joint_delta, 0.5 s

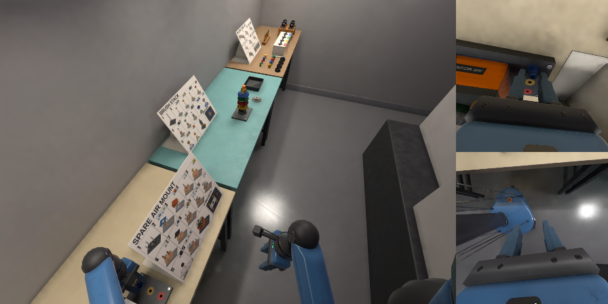R joints 1 -22 131 19 -106 113, 302 -152 1013, 5 30 -95, 95 -31 -5, 44. L joints 29 -10 95 10 -100 -146, 303 297 867, -14 -27 -95, 89 -46 0, 28. Torso joints 841. Base. Camera 108 -9 1765, 67 -7 -74, -11 -99 0

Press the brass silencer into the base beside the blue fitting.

R497502498499500503500 L553596449529412528506 B500500500
